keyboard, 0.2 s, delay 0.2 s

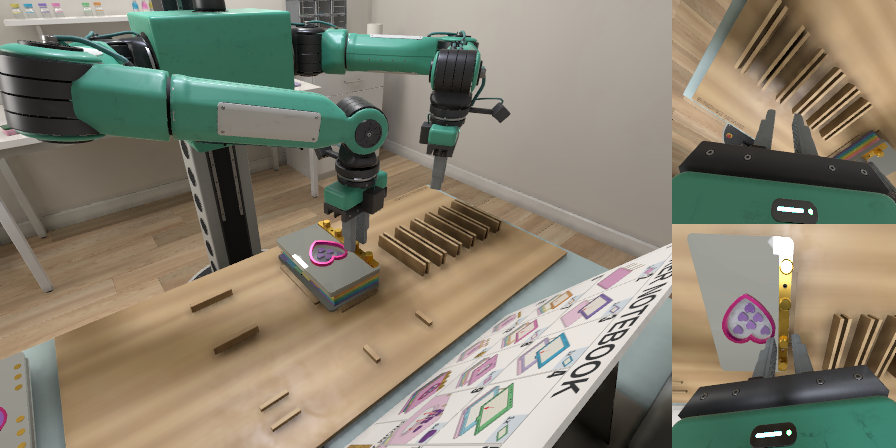R 33 374 518, 0 100 0, 66 0 75, 22. L 208 329 666, 0 100 -1, -38 -1 -93, 24. Base. Camera 449, 0 55 84, 100 0 0

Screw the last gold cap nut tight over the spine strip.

R> a1 w1 q1
